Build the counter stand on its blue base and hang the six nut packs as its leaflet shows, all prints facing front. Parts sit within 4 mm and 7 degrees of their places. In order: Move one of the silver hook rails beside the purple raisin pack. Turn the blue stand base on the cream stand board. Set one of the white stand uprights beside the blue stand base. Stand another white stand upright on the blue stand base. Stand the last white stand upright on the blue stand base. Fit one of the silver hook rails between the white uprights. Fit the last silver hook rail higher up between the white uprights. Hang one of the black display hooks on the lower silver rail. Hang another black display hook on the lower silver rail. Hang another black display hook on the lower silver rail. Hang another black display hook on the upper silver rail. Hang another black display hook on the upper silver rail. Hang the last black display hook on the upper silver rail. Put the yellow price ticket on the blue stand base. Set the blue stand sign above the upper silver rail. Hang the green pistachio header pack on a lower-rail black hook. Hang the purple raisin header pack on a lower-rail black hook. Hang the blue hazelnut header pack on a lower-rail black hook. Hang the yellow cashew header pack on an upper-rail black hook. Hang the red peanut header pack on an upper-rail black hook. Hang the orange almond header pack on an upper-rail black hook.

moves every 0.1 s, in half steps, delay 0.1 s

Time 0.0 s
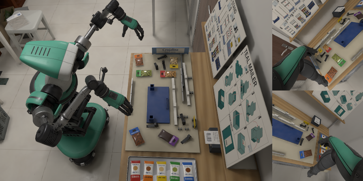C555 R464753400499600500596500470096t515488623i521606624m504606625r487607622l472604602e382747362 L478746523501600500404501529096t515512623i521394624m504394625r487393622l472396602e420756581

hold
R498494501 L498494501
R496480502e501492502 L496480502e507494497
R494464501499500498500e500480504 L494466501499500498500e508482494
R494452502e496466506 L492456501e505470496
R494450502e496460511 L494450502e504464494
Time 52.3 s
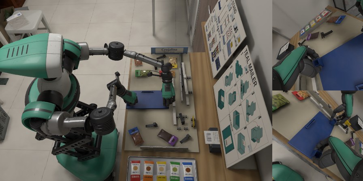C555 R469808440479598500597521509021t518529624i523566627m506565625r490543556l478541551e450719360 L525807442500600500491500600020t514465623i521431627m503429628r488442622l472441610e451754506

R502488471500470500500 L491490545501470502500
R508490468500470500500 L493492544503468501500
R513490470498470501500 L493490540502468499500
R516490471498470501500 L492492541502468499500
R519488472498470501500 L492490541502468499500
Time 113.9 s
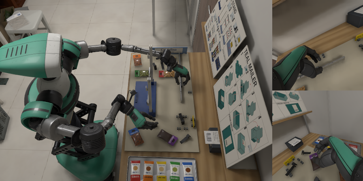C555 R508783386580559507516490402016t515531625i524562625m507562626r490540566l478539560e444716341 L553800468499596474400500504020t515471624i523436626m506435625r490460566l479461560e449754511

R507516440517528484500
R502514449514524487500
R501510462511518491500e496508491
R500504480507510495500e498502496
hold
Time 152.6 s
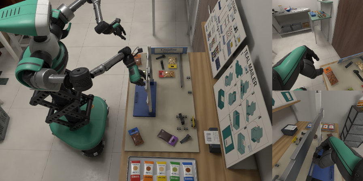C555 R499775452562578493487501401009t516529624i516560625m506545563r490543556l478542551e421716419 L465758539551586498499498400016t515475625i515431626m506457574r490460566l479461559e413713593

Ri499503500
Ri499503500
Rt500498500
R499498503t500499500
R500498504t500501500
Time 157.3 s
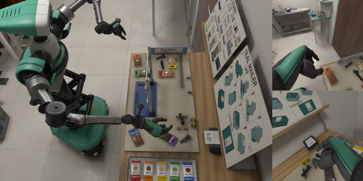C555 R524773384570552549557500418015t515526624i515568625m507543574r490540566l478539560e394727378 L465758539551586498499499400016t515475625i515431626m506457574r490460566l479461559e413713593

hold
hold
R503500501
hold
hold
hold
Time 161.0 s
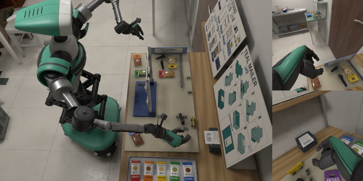C555 R548798379565561545557500418017t515525624i515569625m507543574r490540566l478539560e425739378 L494758537551586498499499400016t515475625i515431626m506457574r490460566l479461559e442713591

hold
hold
hold
R500500500
hold
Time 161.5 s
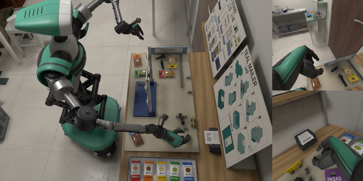C555 R549800379565561545557500418017t515525624i515569625m507543574r490540566l478539560e425740378 L494758537551586498499499400016t515475625i515431626m506457574r490460566l479461559e442713591

R504512505
R511532510
R517546514501500497500
R516546513e513552525
R510532509500502500500e508538518
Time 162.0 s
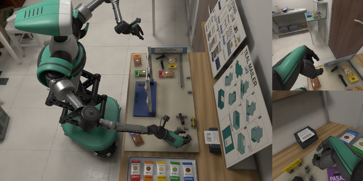C555 R552810382565561545557500418017t515525624i515569625m507543574r490540566l478539560e429748383 L494759537551586498499499400016t515475625i515431626m506457574r490460566l479461559e442713591

R503512503
hold
hold
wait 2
Rt500503500i500497500
Rt500505500i500495500
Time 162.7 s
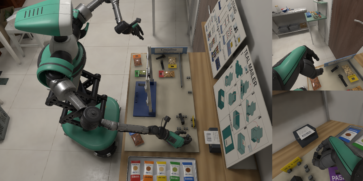C555 R552811382566561545556500417016t515525624i515569625m507543574r490540566l478539560e429750384 L494758537551586498499499400016t515475625i515431626m506457574r490460566l479461559e442713591

Ri500495500
Rt500504500i500495500
R500500500t500504500i500495500
Ri501495500
Rt500504500i501494500
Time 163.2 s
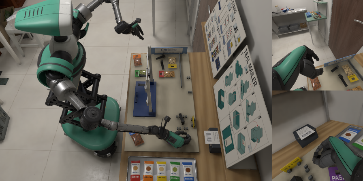C555 R552811382566561545556500417006t515532624i515561626m507543574r490540566l478539560e429750384 L494758537551586498499499400016t515475625i515431626m506457574r490460566l479461559e442713591

Rt500499500i500499500
Rt501504499i501495499l501501499
Rt501509497i501491496m500500497r500500497l501501498
R500494500t501512496i501489496l501500497
R500470500m500500497r500500497l501500497
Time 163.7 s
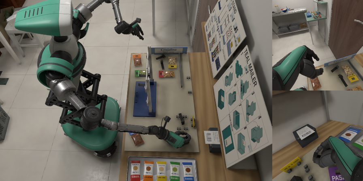C555 R552810382566561545556500417004t515533624i516559625m507543572r490540564l479539558e429750384 L494758537551586498499499400016t515475625i515431626m506457574r490460566l479461559e442713591

R500446500t501512497i502490497m500500497r500500497
R496446502501500502500t501511497i502489497m500500497r500500497l500500498
R491456508503498503500m500500497r500500497l500500498
R477460523508496509500
R461458536512494517500m500500497r500501497l500501498
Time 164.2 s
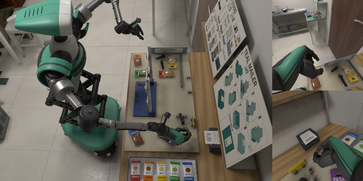C555 R550798385563562547557504418003t515533624i516559626m507544568r491540560l479539554e426739379 L494758537551586498499499400016t515475625i515431626m506457574r490460566l479461559e442713591

R447456543513494520500
R436454549514496522500
R428452549511502519500m500500497r499501498l500501498
R421452545504508514500
R416450539496514511500
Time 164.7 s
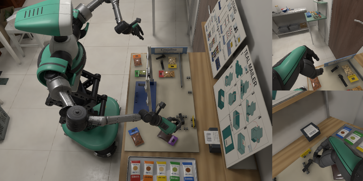C555 R532786397553566553554521419003t515533624i516559626m507544564r490542556l478541552e413729370 L494758537551586498499499400016t515475625i515431626m506457574r490460566l479461559e442713591

R412448534491518508500m500501499r500502499l500501499
R411450530487522506500
R410450528484526503500
R411452532482528504500
R414456542482530504500e503484501
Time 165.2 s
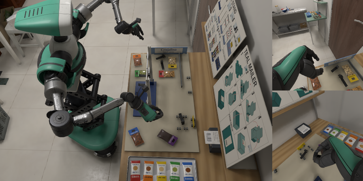C555 R508773405559574532534513407004t515533624i516559626m507545563r490543556l478542551e401727366 L494758537551586498499499400016t515475625i515431626m506457574r490460566l479461559e442713591

R419464555485532506500e532474512
R427470567486532508500
R440480578488530512500
R455490587492528512500
R474498590495528513500e607460576 Le500502500
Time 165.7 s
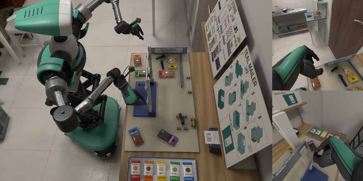C555 R489766423558581506506503400004t515533624i516559626m507545563r490543556l478542551e418719374 L494758537551586498499499400016t515475625i515431626m506457574r490460566l479461559e442713591

R490502583495524513500e598456586
R510504559497516508500e565460570
R522504532500510504500e537468549
R517506510e516482526
Re503492507
